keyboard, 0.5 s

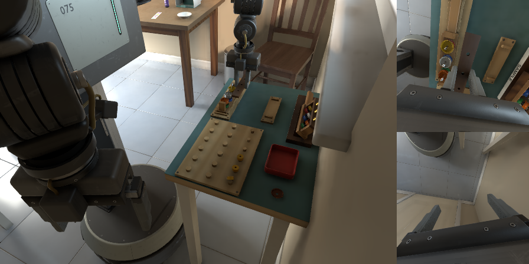R -149 316 178, 0 100 0, 100 0 -1, 110. L 138 497 822, 1 100 0, 91 -1 -41, 27. Camera 588, -3 66 75, 100 5 0

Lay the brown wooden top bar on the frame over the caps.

L> a36 f11 w12 x27
